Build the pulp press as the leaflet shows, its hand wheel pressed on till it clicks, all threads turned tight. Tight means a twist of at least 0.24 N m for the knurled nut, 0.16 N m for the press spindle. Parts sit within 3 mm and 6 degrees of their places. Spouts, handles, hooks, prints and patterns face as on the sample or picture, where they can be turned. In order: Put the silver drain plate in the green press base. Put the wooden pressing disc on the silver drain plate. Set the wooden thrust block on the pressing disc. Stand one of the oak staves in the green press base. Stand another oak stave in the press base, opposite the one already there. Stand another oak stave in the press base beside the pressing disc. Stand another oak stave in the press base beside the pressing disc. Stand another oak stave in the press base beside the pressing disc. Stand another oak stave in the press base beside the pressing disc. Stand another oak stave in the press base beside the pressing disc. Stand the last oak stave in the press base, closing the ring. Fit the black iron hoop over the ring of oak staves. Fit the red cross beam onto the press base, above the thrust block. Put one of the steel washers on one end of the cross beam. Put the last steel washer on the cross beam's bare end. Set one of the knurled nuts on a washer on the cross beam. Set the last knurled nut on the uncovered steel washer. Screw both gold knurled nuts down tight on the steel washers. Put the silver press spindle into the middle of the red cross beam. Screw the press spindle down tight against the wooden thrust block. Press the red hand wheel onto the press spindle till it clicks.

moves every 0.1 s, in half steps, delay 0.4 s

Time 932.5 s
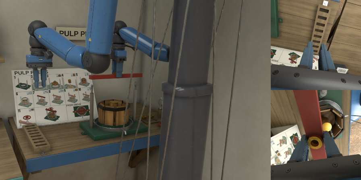C513 R479567597498600503549503413037e548533561 L402571543501600500415500447018e466534500

hold
hold
R501496498512500507500
R499498497522500514500
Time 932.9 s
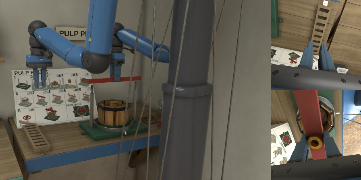C513 R478569589500600501549501413037e549533559 L402571543501600500415500447018e466534500

R499502497519500512500
R500506500510500506500
R502512501
R500518500
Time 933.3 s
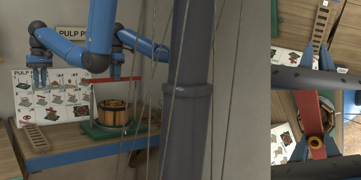C513 R478569589498600503549504413037e550533558 L402571543501600500415501447018e466534500

R500530500
R500538500
R501534498
R501524498
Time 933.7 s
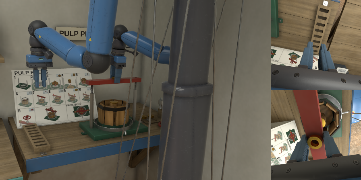C513 R478571589492599513549515414037e555534556 L402570542500600500415500447018e466534500

R501510498
hold
hold
R501500498500500500511
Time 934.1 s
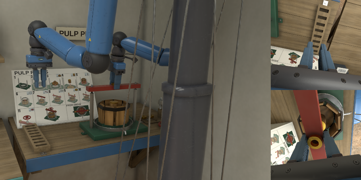C513 R477579589492599513549515414037e556534555 L402571543501600500415501447018e466534500

hold
hold
hold
hold
hold
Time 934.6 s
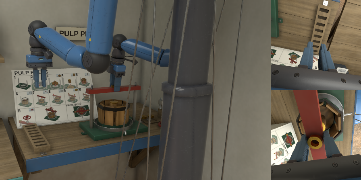C513 R477581589492599513549515414037e557534555 L402571543500600500415500447018e466534500

R502496501
R502480501
R501462503
R501452509500504500500
R507454520497508501482
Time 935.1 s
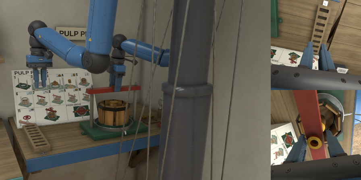C513 R478581589492599513549515414048e557534555 L402571542500600500415501447018e466534500

R516468550496520500500
R526486578493532501500
R536510595493540501500
R545528599493544501500
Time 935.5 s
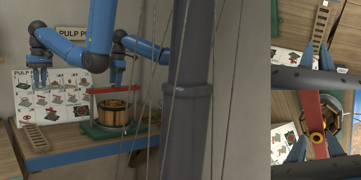C513 R478574590492599513548515413048e555534555 L402571543500600500415500447018e466534500

R553544590493546501500
R560560575495546502500
R569572557496546500500
R574580540494546500500
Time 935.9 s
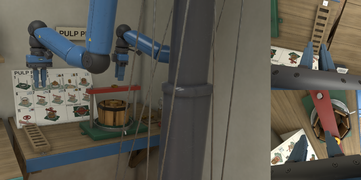C513 R483571605494599509528511405036e553534559 L402571542501600500415501447018e466534500

R574586525494546500500
R573590511496548498500
R571594495497548497500
R565596484497548497500
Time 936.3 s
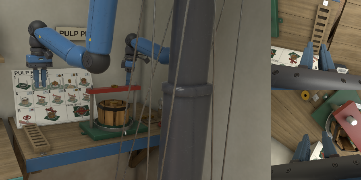C513 R496583622495600505493505400030e555533562 L402571543501600500415501447018e466534500

R558592476497548497500
R548582474497544497500
R533562477498532499500 L500500500
R522542483500520500500
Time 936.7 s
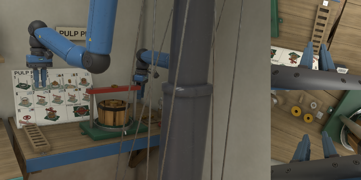C513 R512603625497600502459501409030e560534559 L402571543500600500415501447018e466534500

R512520492501510498500
hold
R499498502500500500500
hold
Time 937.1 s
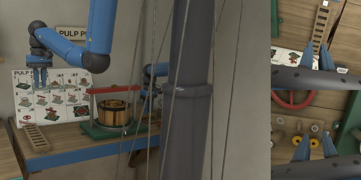C513 R523621620499600500432500426030e562534556 L402571543500600500415500447018e466534500

R498502499
R498510499500496500500
R498520499500492500500
R500526500
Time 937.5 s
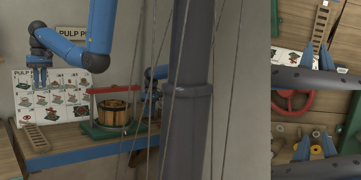C513 R524624619500600500429500430030e562534556 L402571543500600500415500447018e466534500

R499526502
R500516500
hold
hold
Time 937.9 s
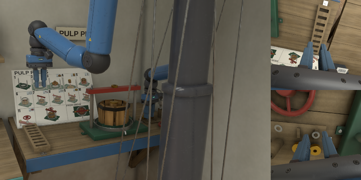C513 R524626619500600500431500428030e562534557 L402571543500600500415500447018e466534500

R500498500500500500470
hold
hold
hold
hold
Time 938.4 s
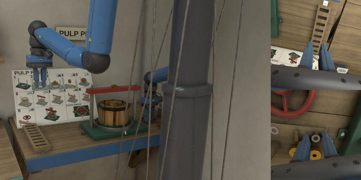C513 R524630619500600500431500427030e561534558 L402571543500600500415500447018e466534500

hold
hold
hold
R500480500
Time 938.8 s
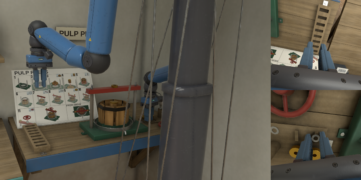C513 R524630619500600500431500427018e561534558 L402571543500600500415500447018e466534500

R494458504
R471442516497502501500
R447430528496504500500
R424424527496504498500
R409424516
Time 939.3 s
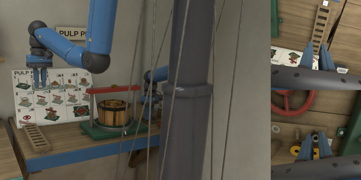C513 R523626620500600500431500427017e561534558 L402571543500600500415500447018e466534500

R405422493497498501500
R409422468497494501500
R414426453500492500500
R417428445502492501500
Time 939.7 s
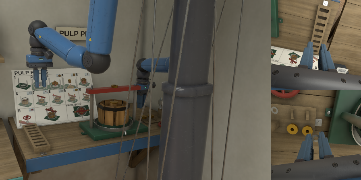C513 R510611624500600499430499429017e558534562 L402571543500600500415500447018e466534500

R418428442499492502500
R417430439499490502500
R419434435500490500500
R418436431500490500500
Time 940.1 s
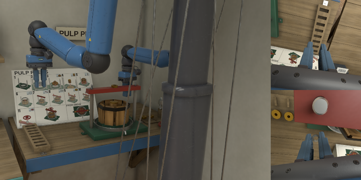C513 R491594617501600498433499426017e551533565 L402571543500600500415500447018e466534500

R421440424499488502500
R425448416500488500500
R429464411500488500500
R436482410500488500500
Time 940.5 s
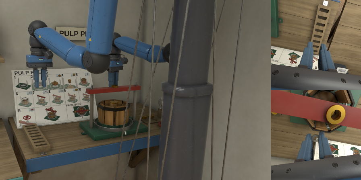C513 R472579603500600499438500421017e543531565 L402571543500600500415500447018e466534500

R452500428500490500500
R468512452499492502500
R485512479
R496504494
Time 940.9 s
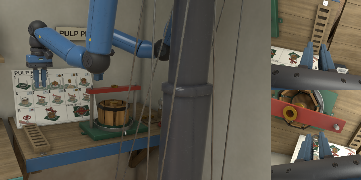C513 R456570585500600500446500416017e532528563 L402571543500600500415500447018e466534500

hold
hold
hold
hold
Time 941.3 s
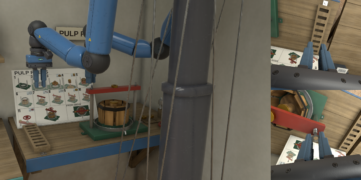C513 R450571576500600500450500414017e527526560 L402571542501600500415501447018e466534500

R508502497503500499500
R513506495
R509512495502500501500
R503516497
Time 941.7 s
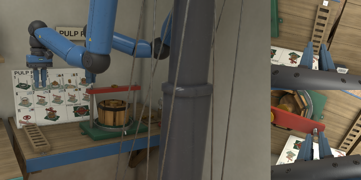C513 R450571576500600500450500414017e527526560 L402571543500600500415500447018e466534500

R502518501
R500518500
R500518500
R500516500
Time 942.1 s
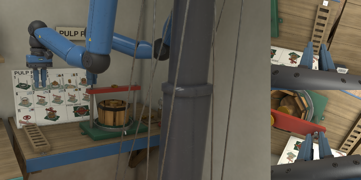C513 R452573575500600501450501414017e529527559 L402571543500600500415500447018e466534500

hold
R500502500
hold
hold
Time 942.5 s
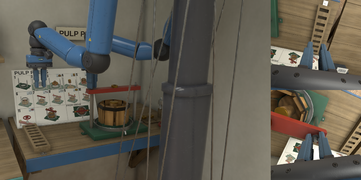C513 R452577575500600501450501414017e530527559 L402571543501600500415501447018e466534500

R500500500500500500511
hold
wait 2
R502496501
R500478500
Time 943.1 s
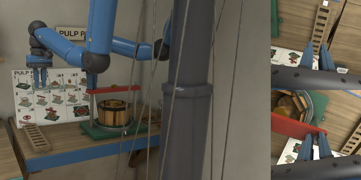C513 R452578575500600501450501414017e530527559 L402571543500600500415500447018e466534500

R503460499500502500500
R509456499500508500500
R523466501500518500500
R551480502500538500500
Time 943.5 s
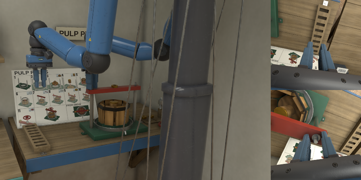C513 R452577575500600501450501414028e530528559 L402571543500600500415500447018e466534500

R579496503499560502500
R602512506497578501500
R617526510498590499500
R619536515498596499500
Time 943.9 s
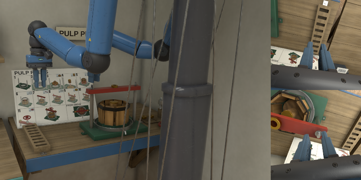C513 R455569575499600501441501420028e531528559 L402571543501600500415501447018e466534500

R613542521500596500500
R607546530500598500500
R606548536498598499500
R601550543498600499500
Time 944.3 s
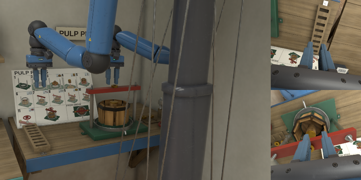C513 R478573577499600500405499468028e550533556 L402571543501600500415501447018e466534500

R596550551500600500500
R590552559500600500500
R586554564500600500500
R581560571501600498500
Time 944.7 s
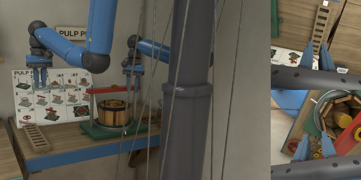C513 R502583584499600499409499541028e572534549 L402571543501600500415501447018e466534500

R575564575501598498500
R566570575499596497500
R560574575499594497500
R553574570502584496500
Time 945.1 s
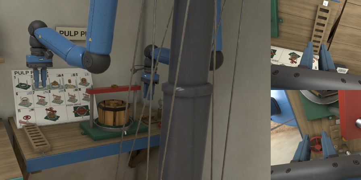C513 R522594597498600499463500593028e578533539 L402571543500600500415501447018e466534500

R544566562502572496500
R531550545502552496500
R520532530501534498500
R509514515503516499500
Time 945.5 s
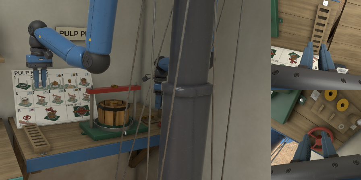C513 R536610612498600499534502594028e570534541 L402571543500600500415501447018e466534500

hold
hold
R499500502500500500500
hold
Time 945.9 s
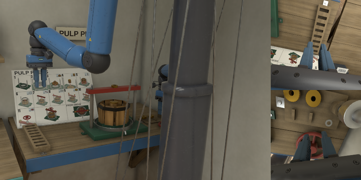C513 R543620621499600499564501576028e566534549 L402571543500600500415500447018e466534500

R502502505500506500500
R508508512500516500500
R514514523500528500500
R518520529500538500500
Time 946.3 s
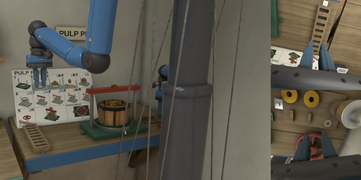C513 R542620621500600500565500576028e566535549 L402571542500600500415501447018e466534500

R518522529500536500500
R512520518500522500500
R505518509501510498500
R502520501501504498500
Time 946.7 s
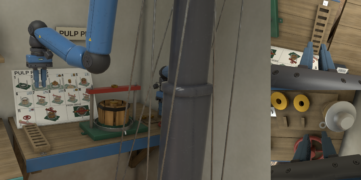C513 R545622625500600500576500565028e565535552 L402571542500600500415501447018e466534500

R500522500
R500522500
R500516500500500500472
hold
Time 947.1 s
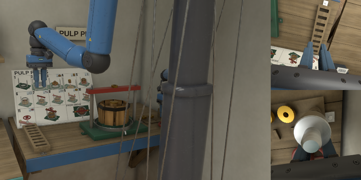C513 R547627628500600500585500553028e563534557 L402571543500600500415500447018e466534500

hold
hold
hold
hold
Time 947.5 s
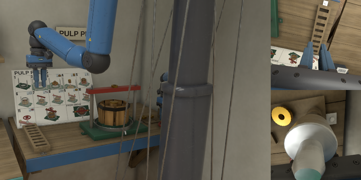C513 R547631628500600500585500552028e563534560 L402571543500600500415500447018e466534500

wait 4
R500502500
hold
hold
R500484500
R496464498500496500500
R486444492500480500500
R473430482500464500500
R458418476500444500500
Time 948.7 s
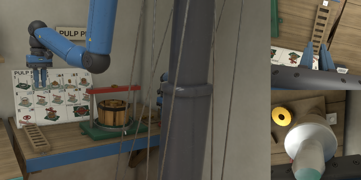C513 R547631628500600500585500552019e563534560 L402571542500600500415501447018e466534500

R447410471500426500500
R441404471497418501500
R439404470497414501500
R438404472498414499500
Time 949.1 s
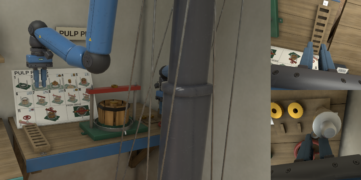C513 R544620626500600500577499564019e564535553 L402571543500600500415500447018e466534500

R438406472498414499500
R434406470497412501500
R435410468497414501500
R438426467500422500500
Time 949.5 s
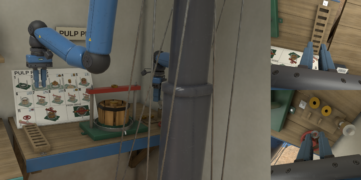C513 R531599620500600501528499596019e567534548 L402571542500600500415500447018e466534500

R440446468500432500500
R451468473497450501500
R467486480497468501500
R483496489500484500500
